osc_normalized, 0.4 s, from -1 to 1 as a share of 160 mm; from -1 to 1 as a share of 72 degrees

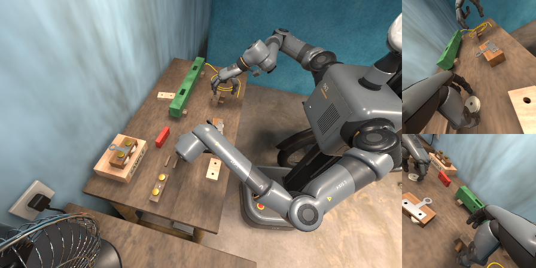R 503 -165 112, 0 0 -100, 100 2 0, 68, tips 17 4 124, 27 89 125, 6 89 125, -13 40 67. L 635 142 25, 0 0 -100, -21 98 0, 29, tips 17 -15 124, 26 -78 125, 6 -43 75, -13 -40 67. Base. Camera 608 555 674, -1 -62 -78, -100 -6 6

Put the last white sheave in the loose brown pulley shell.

[0.000, 0.000, 0.000, 0.000, 0.000, 0.000, -0.42, 0.000, 0.000, 0.000, 0.000, 0.000, 0.000, 0.000, 0.000, 0.000, 0.000, 0.000, 0.000, 0.001, -0.001, -0.057, 0.000, 0.000, 0.000, 0.38, 0.000, 0.029, 0.003, 0.004, -0.034, 0.003, 0.000, 0.001, 0.010, 0.000, 0.001, 0.010, 0.000, 0.000, 0.000]
